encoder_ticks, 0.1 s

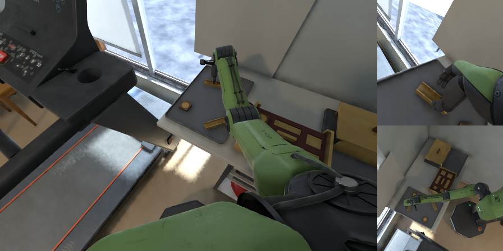R joints 48 13 55 -68 15, 717 -317 49, 0 0 -100, 93 -37 0, 40, tips 15 19 124, 24 74 125, 6 74 125, -10 40 66. Torso joints 659. Base. Camera 118 -18 601, 52 -14 -84, -26 -97 0
2597,2200,2676,1270,2214,40,15,19,124,24,74,125,6,74,125,-10,40,66,659,0,0,2048

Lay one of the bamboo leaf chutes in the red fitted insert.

2588,2201,2676,1279,2217,40,15,19,124,24,74,125,6,74,125,-10,40,66,659,0,0,2048
